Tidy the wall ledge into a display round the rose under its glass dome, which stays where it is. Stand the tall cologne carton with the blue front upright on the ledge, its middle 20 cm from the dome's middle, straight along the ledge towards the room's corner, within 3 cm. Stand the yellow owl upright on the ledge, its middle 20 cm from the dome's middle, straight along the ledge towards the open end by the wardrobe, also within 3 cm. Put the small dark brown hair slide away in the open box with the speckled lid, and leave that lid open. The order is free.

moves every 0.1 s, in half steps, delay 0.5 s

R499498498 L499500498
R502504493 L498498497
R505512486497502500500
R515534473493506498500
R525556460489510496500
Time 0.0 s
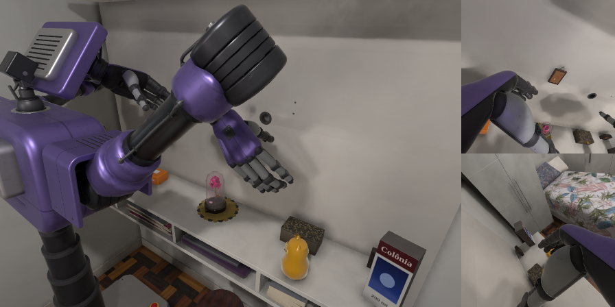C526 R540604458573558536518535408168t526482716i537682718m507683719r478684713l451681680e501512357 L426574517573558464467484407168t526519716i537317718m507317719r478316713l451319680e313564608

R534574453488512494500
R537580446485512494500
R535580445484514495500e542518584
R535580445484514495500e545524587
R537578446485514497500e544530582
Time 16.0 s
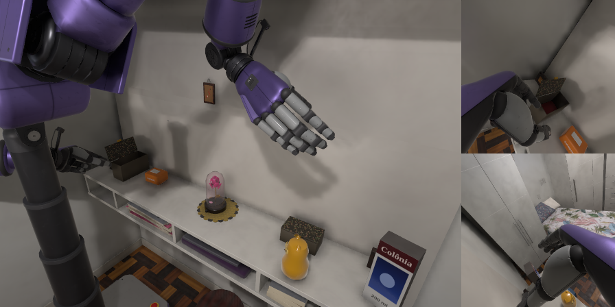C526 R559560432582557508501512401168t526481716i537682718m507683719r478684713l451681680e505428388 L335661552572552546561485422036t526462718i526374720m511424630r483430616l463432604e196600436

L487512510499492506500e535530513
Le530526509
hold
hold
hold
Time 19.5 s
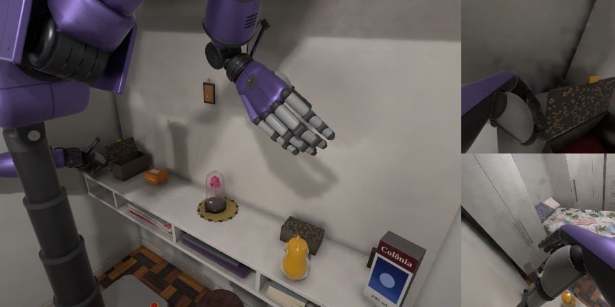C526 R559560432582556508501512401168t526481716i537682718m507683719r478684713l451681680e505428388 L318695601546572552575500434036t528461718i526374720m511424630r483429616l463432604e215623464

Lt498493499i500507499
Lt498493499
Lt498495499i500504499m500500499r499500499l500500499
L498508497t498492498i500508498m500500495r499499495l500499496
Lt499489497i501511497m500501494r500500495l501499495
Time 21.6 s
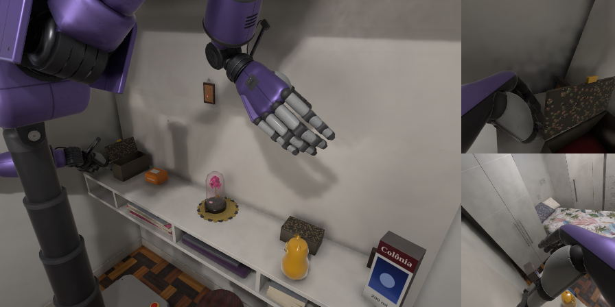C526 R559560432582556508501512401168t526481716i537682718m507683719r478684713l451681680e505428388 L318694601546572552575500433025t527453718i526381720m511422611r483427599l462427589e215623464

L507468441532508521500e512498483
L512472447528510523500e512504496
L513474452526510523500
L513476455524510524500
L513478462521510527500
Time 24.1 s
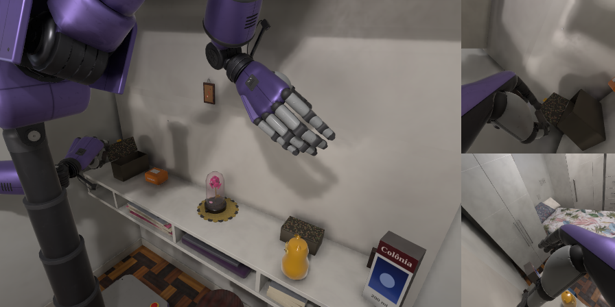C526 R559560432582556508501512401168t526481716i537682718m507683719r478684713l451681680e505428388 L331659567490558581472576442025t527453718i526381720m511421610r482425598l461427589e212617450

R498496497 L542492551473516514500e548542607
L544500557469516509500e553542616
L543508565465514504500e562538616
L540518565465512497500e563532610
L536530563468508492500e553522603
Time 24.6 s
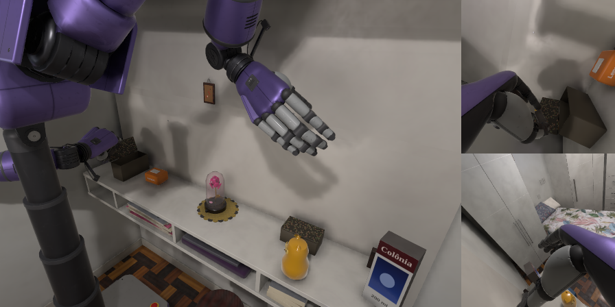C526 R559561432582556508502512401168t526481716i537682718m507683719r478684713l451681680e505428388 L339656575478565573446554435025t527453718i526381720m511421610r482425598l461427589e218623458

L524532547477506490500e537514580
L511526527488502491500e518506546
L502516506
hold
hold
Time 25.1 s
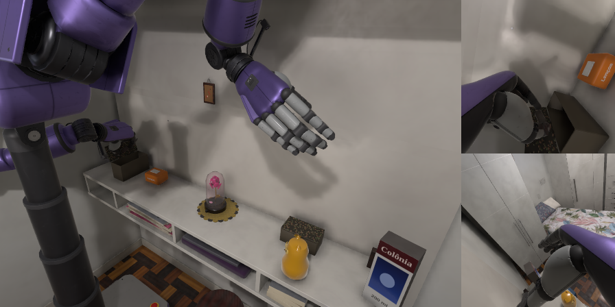C526 R559560432582556508502512401168t526481716i537682718m507683719r478684713l451681680e505428388 L350660590477582553433526431025t527453718i526381720m511421610r482425598l461427589e231632482

hold
hold
L499500498
hold
L499500498
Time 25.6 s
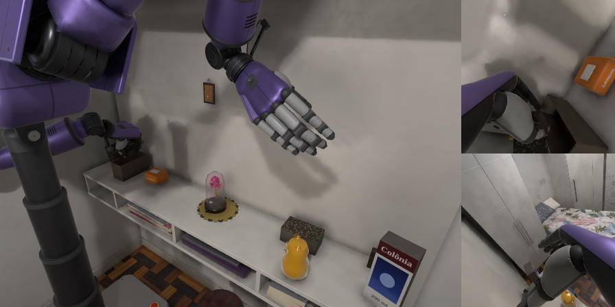C526 R559560432582556508501512401168t526481716i537682718m507683719r478684713l451681680e505428388 L354667596481588543432520429025t527453718i526381720m511421610r482425598l461427589e234633491

hold
hold
L499498498
hold
L499498498499500498500
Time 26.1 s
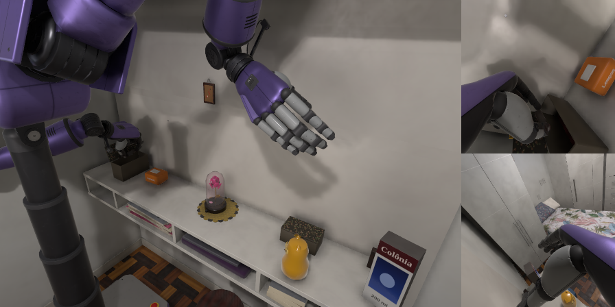C526 R559560432582556508501512401168t526481716i537682718m507683719r478684713l451681680e505428388 L354667597482588544432521429025t527453718i526381720m511421610r482425598l461427589e234633490

L497502500493500501500
L494504499486500501500
L494508499476500501500
L494514499470500501500
L500536500483500498500
L502560503503500498500t502490498
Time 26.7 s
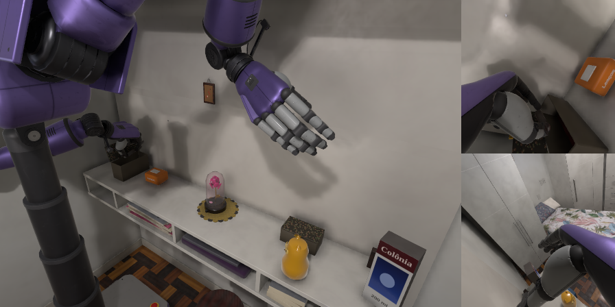C526 R559560432582556508501512401168t526481716i537682718m507683719r478684713l451681680e505428388 L354667597482589542432520429025t527453718i526381720m511421610r482425598l461427589e234633491

L499562506523498497500
L495548504533500497500
L494530499525502496500
L496516498515502496500
L497506500
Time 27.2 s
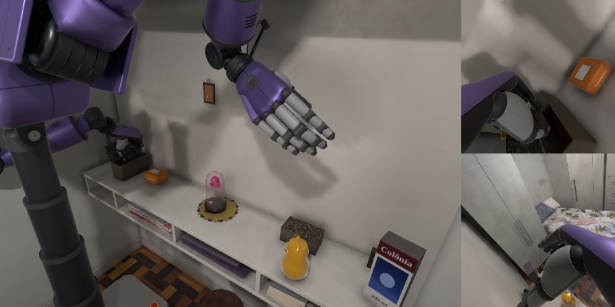C526 R559560432582556508502512401168t526481716i537682718m507683719r478684713l451681680e505428388 L354674596482594527432508427025t528453718i526381720m511421610r482425598l461427589e237634497

hold
hold
hold
hold
hold
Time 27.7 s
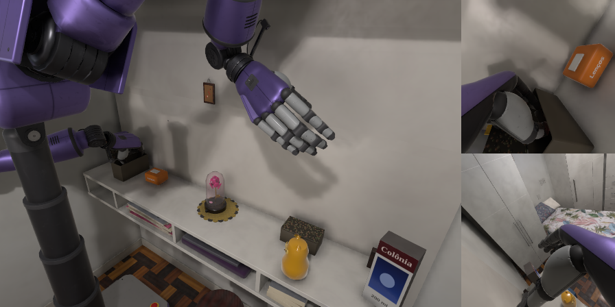C526 R559560432582556508501512401168t526481716i537682718m507683719r478684713l451681680e505428388 L354683599483588544433522429026t528453718i526381720m511421610r482425598l461427589e232633486

L497498500
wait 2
L499498498
hold
Lt501492498i501508498
Lt500497500i500503500l500499500
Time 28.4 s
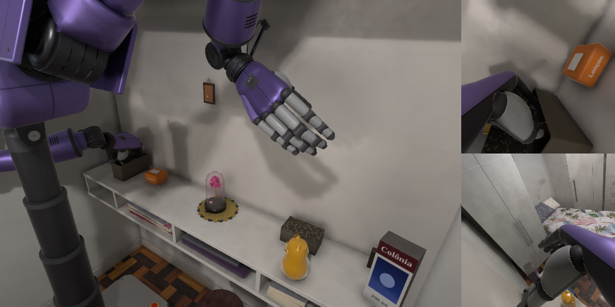C526 R559560432582556508501512401168t526481716i537682718m507683719r478684713l451681680e505428388 L353683599483588544432522430026t528453718i526381720m511421610r482425598l461427589e232633486

Lt500501500i500499500l500500501
Lt500502500i500498500l500501500
Lt500503500i500497500l501501500
Lt500504500i500496500l501500500
Lt499505500m500502509r501504505l502503504
Lm500501510r500504511l502503509
Lm500501510r500501509l501502507
Lt499501500m500500505r500501505l500501504
Li500501500m500500504r501500504l500500503
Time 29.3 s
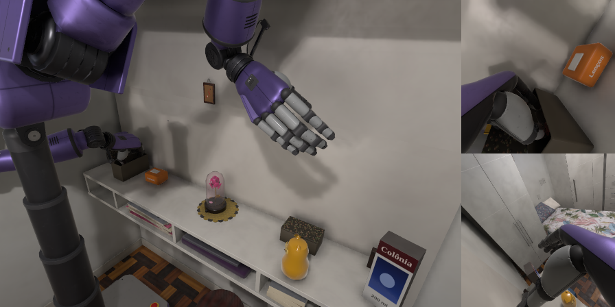C526 R559560432582556508501512401168t526481716i537682718m507683719r478684713l451681680e505428388 L353683599483588544432522430030t528456718i526378720m511421610r482425598l461427589e232633486

Lm500500504
Lm499500504r500500504l501500503
Lm499500504r499500504l501500503
Lm500500504l501500503
Lm500500504r500501503l501500503
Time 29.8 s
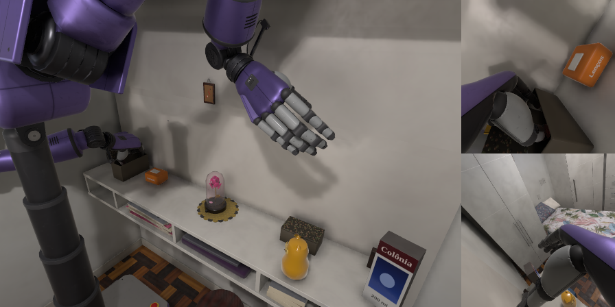C526 R559560432582556508501512401168t526481716i537682718m507683719r478684713l451681680e505428388 L353683599483588544432522430035t527460718i526375720m511423621r483429608l461431597e232633486

L500492497m500500503
L499482496l501501502e518506526
L499462493501500502500m500500501e518506526
L501444489504500502500e521506524
L505418481510504503500e524506517
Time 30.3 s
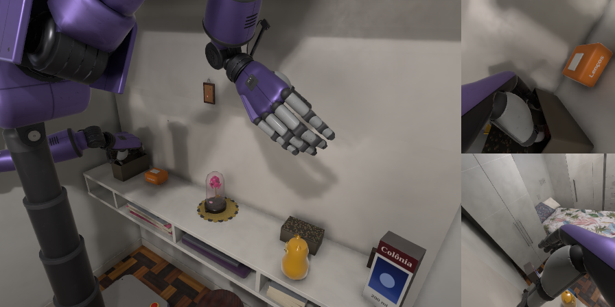C526 R559560432582556508501512401168t526481716i537682718m507683719r478684713l451681680e505428388 L353683599483588544432522430034t527460718i526375720m511424627r483429614l462431602e232633486

L506402472515506506500e523508513
L504394469515506506500e524508514
L499396473510504503500e526508520
L480412488490500497500
L464430500474494492500
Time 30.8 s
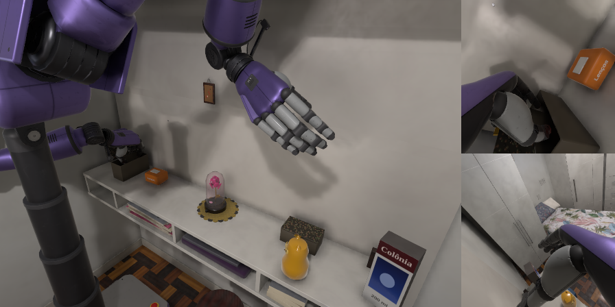C526 R559560432582556508501512401168t526481716i537682718m507683719r478684713l451681680e505428388 L354676598483588545432523430034t527460718i526375720m511424629r483430616l463432605e231633487

L467446503477494493500
L480460498486496495500
L491480495
hold
hold
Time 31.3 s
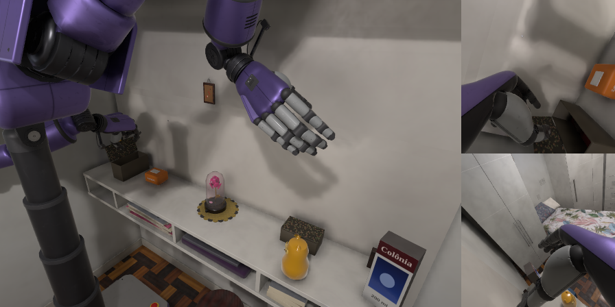C526 R559560432582556508501512401168t526481716i537682718m507683719r478684713l451681680e505428388 L353649592485584552429528435034t527460718i526375720m511424629r483430616l463432605e231633487

hold
R497510500509506498500t500504501i500496501m500496500r500496500l500497502e533536510 L499498498
R497528500522512496500t500511501i500488501m500488500r500488500l500491505e556566487
R496560498541524494500t500511501i500486501m500488500r500488500e566584484
R496586498557534491500t500513500i500489500m500488500r500488500l501493504e565590485
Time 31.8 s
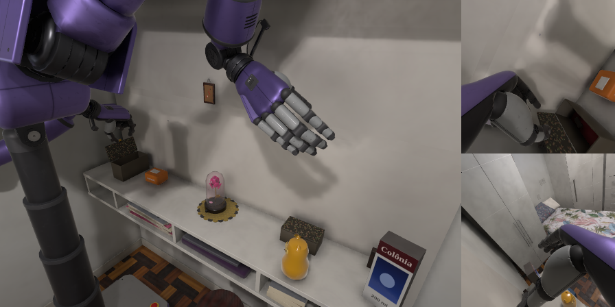C526 R559560432582556508501512401168t526481716i537682718m507683719r478684713l451681680e505428388 L349641592488590542432523431034t527460718i526375720m511424629r483430616l463432605e233633491

R490598500564540491500t500512500i500489500m500488500r500488500l501491504e561596481
R483602498565542492500t500513500i500489500m500488500r500488500l501490504
R479606493563544496500t500506500i500491500m500489500r500490500l500491504
R479608489563544499500t500506500i500497500m500495500r500495500
R479610489561544500500m500499500r500497500e535608440
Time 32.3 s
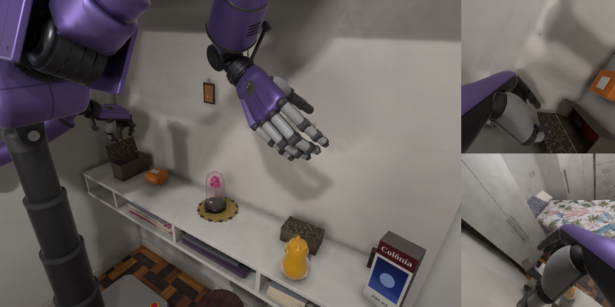C526 R558566433584553508492527404154t527492718i537670720m507673719r478673713l451673684e513438382 L349641592487590542432523430034t527460718i526375720m511424629r483430616l463432605e234633491

R477608487560546502500t500512501i500496500m500499500
R479606486558546500500t500503500i500499500e518592445
R482600486559546497500t500509500i500495500m500496500e511588446
R486594485558548496500t500495500i500501500m500499500e505596438
R491586485558548496500
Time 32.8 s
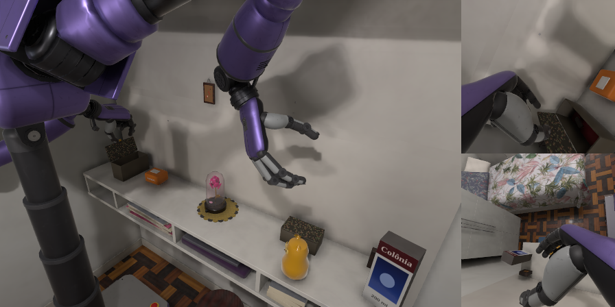C526 R556593432591541497464576446124t527506718i537656720m507656719r478657713l452659690e526462371 L349641592487590542432523430034t527460718i526375720m511424629r483430616l463432605e234633491

R498578481558548493500
R502568483557548491500
R506558485555548490500e483570449
R510550487555548490500e483556455
R511542481555548490500e480540458
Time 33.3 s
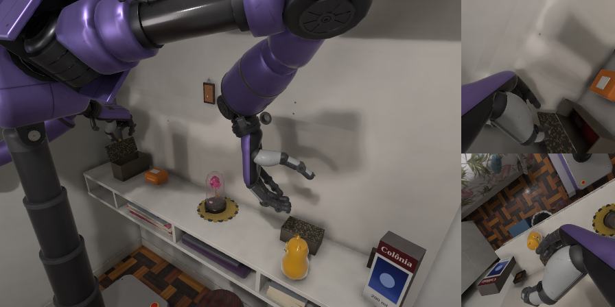C526 R552621428588541474461591511112t527515718i537653720m507654719r478656713l452659690e530489355 L349641592487590542432522430034t527460718i526375720m511424629r483430616l463432605e234633491

R511534481554546491500e479532463 L498500497500500500500
R508528484549540495500
R506522488543534497500e479528473
R505518491539530498500e478534472 L499498498
R504516489537528499500e472540471
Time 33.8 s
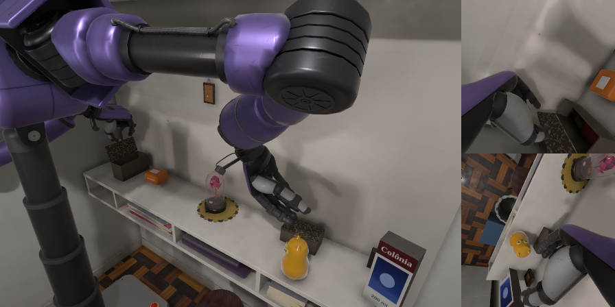C526 R553640424573550453498570571119t527509718i537655720m507655719r478656713l452659690e523515332 L349641592487590542432522430034t527460718i526375720m511424629r483430616l463432605e234633491

R505516486534526499500e469544473
R503514488533526500500e468548479
R501512489536528500500e464550480
R503512488538530501500
R502514483540532502500
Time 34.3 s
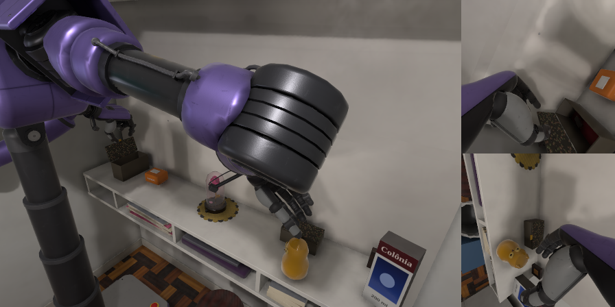C526 R554647422558565452529539588119t527509718i537655720m507655719r478656713l452659690e511530316 L349641592487590541432522430034t527460718i526375720m511424629r483430616l463432605e234634491

R502512480540534502500
R502510480542534502500e422580482
R502512480545534503500e415580485
R500512477546536504500
R499510473548536506500
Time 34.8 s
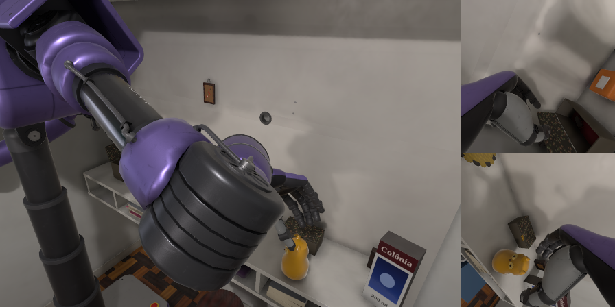C526 R556652420545581462553511584119t527509718i537655720m507655719r478656713l452659690e491548301 L349641592487590541432522430034t527460718i526375720m511424629r483430616l463432605e234634491

R498510471548536506500
R497512470549536508500
R495514468549538508500
R494516466550538509500e393582532
R491518466553538509500e403568535
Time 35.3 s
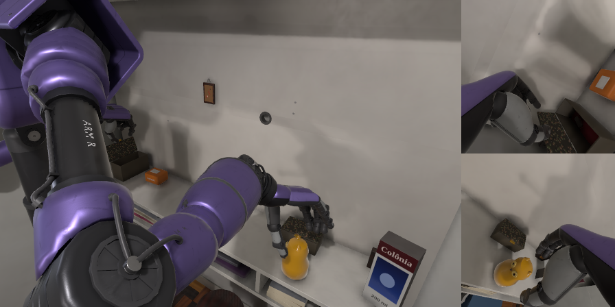C526 R556656416529595488580483558119t527509718i537655720m507655719r478656713l452659690e456570289 L349641592487590541432522430034t527460718i526375720m511424629r483430616l463432605e234634491

R490522465556540510500e423544525
R489526463556542510500e434536523
R486534465555542513500e420558544
R485544468555540513500e406584571
R483546472553538512500e410588586
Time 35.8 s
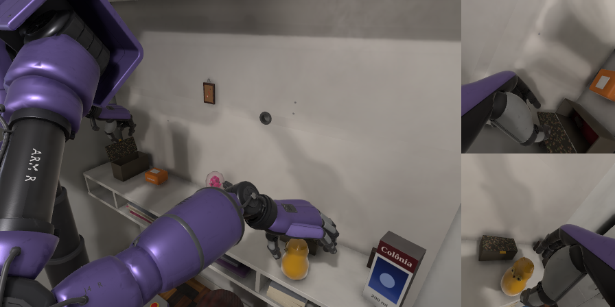C526 R555659411521595525595475518119t527509718i537655720m507655719r478656713l452659690e424585291 L349641592487590541432522430034t527460718i526375720m511424629r483430616l463432605e234633491

R485540481541532511500e437572575
R490528487526522508500e469552555
R496516495e495536536
Re510524523
hold
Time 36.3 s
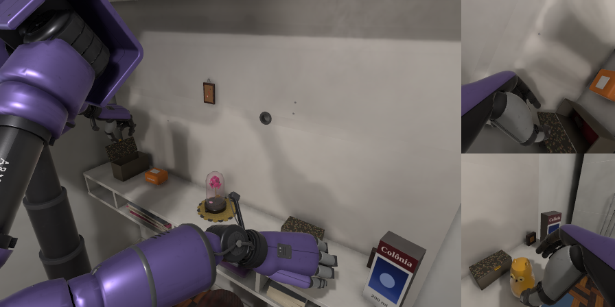C526 R552667405526574562596490472119t527509718i537655720m507655719r478656713l452659690e399595299 L349641592487590541432522430034t527460718i526375720m511424629r483430616l463432605e234634491

R498500497
hold
hold
hold
R499500498
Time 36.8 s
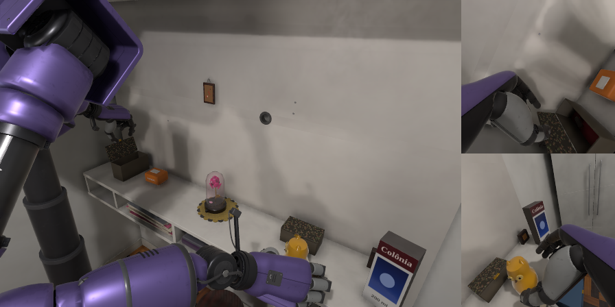C526 R551671403531564571592500460119t527509718i537655720m507655719r478656713l452659690e392599304 L349641592487590542432522430034t527460718i526375720m511424629r483430616l463432605e234633491

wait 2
R499500498
R502508506
R506516518
R513532536503502500500
R517544551t500502500i500497500m500496500r500496500l500495501
R517544551t500503500i500496500m500495500r500495500
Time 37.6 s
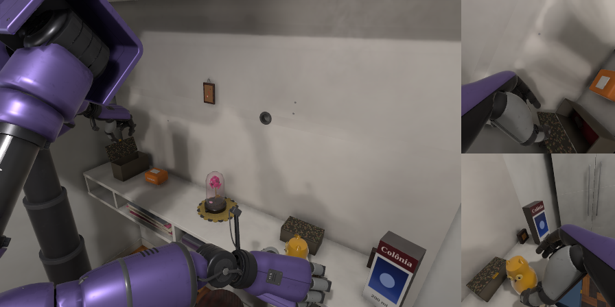C526 R551671403531565570591500460119t527509718i537655720m507655719r478656713l452659690e392599304 L349641592487590542432522430034t527460718i526375720m511424629r483430616l463432605e234633491

R516534541m500496500
R510520523t500503500i500498500e526538543
R505510509t500501500m500499500
R500502500t500507500i500496500m500497500
R497500500t500501500i500499500m500499500
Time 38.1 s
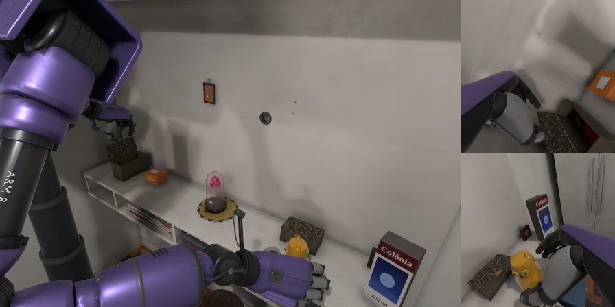C526 R554679412531564571591501459117t527510718i537653720m507653719r478654713l452656691e395606311 L349641592487590541432522430034t527460718i526375720m511424629r483430616l463432605e234633491

Rt500508500i500496500m500498500
Rt499502500i500497500m500496500r500496500l500496500
Rt499503500i500496500m500495500r500495500l500495500
Rt500503500i500496500m500495500r500495500l500495500
Ri500496500m500495500r500495500l500495500
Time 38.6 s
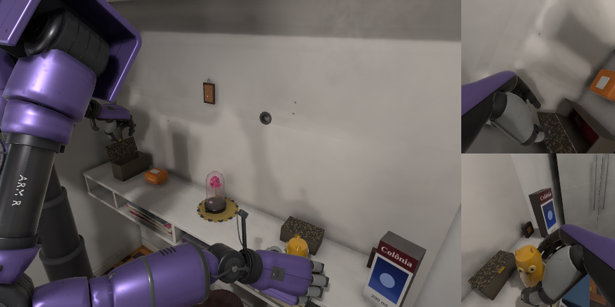C526 R557684417531564570591500459107t527516718i537649720m507649719r478651713l452654691e397612318 L349641592487590542432522430034t527460718i526375720m511424629r483430616l463432605e234633491

Ri500495500m500495500r500495500l500495500
Rt500503500i500495500m500495500r500495500l500495500
Rt500503500i500495500m500495500r500495500l500496500
Rt500503500i500495500m500495500r500495500l500495500
Rt500504500i500495500m499500500r500495500l500495500
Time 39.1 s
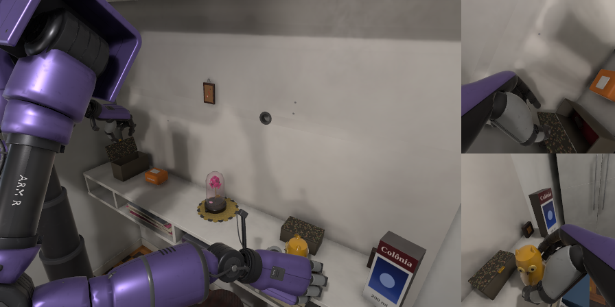C526 R556684417531564570591500459097t526520718i536644720m507643719r478646713l452648691e397612318 L349641592487590542432522430034t527460718i526375720m511424629r483430616l463432605e234633491

Rt500504500i500499500m500501500r500495500l500495500
Rt500506499i500497499m500498499r500494500l500496500
Rt500513498i500493499m500495499
Rt501519498i500489499m500493499
Rt501518498m500494499
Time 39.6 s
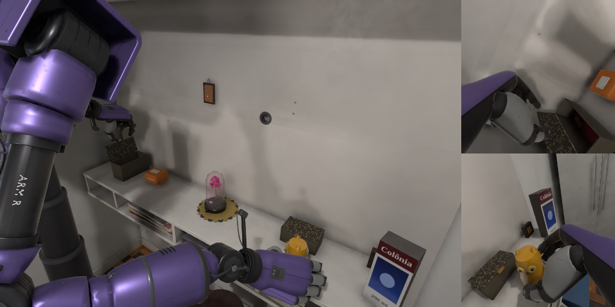C526 R557684417531564570591500459086t527524718i536637720m507636720r478638713l452640691e397612318 L349641592487590542432522430034t527460718i526375720m511424629r483430616l463432605e234633491

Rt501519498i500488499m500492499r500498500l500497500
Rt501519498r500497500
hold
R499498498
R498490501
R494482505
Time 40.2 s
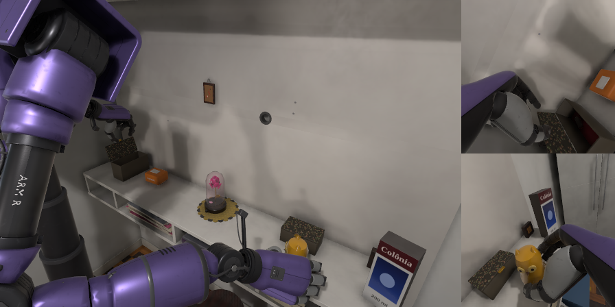C526 R556684417531564570591500459083t526527718i537635720m507636719r478632713l452635691e397612318 L349641592487590542432522430034t527460718i526375720m511424629r483430616l463432605e234633491

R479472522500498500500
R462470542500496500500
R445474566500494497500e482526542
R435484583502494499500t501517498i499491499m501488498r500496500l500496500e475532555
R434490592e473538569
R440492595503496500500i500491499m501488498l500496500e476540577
